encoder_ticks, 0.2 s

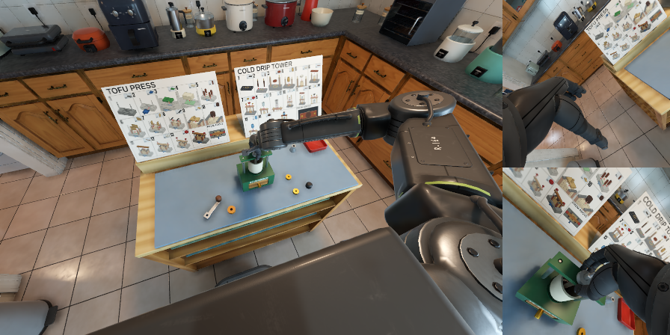R joints 85 49 -107 116 39 -64 83, 515 -160 970, 0 0 -100, 100 2 0, 23, tips 13 21 104, 20 57 105, 6 57 105, -9 34 51, -18 34 46. L joints 67 124 -59 121 107 -56 1, 326 488 1186, 0 0 -100, -100 0 0, 81, tips 13 10 103, 18 -89 104, 3 -89 105, -11 -90 102, -24 -88 86. Torso joints 804. Base. Head -17 54. Camera 123 -21 1464, 55 -17 -81, -29 -96 0
3017,2604,835,3365,2497,1321,2990,23,13,21,104,20,57,105,6,57,105,-9,34,51,-18,34,46,2808,3462,1382,3428,3260,1407,2061,81,13,10,103,18,-89,104,3,-89,105,-11,-90,102,-24,-88,86,804,0,0,2048,1853,2667

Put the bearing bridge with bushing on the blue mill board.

3078,2618,872,3397,2583,1275,2948,8,15,38,99,19,47,102,5,48,102,-9,34,50,-18,33,46,2808,3463,1382,3428,3260,1407,2061,81,13,10,103,18,-89,104,3,-89,105,-11,-90,102,-24,-88,86,804,0,0,2048,1853,2667
